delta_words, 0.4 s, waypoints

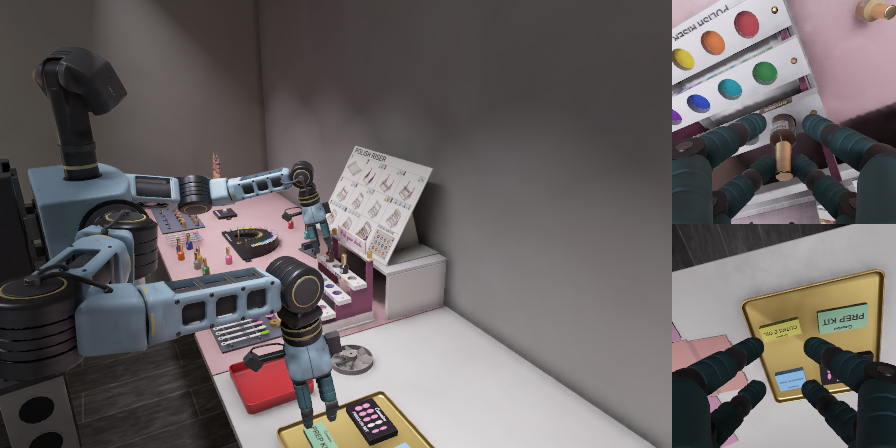R -37 519 603, 12 99 3, -25 0 97, 28, tips 19 -22 131, 19 22 131, -19 22 131, -19 -22 131. L -44 521 1290, 24 97 3, -4 -3 100, 25, tips 18 21 131, 19 -20 131, -19 -13 132, -19 13 132. Base. Camera 1458, 0 33 94, 100 1 0

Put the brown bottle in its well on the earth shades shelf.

R right 0 tipaway 0t500500500i500500500m500500501r500501500 L down 8 tipaway 0 open 1t500500500i500500500m500507497r500493498 B500500500
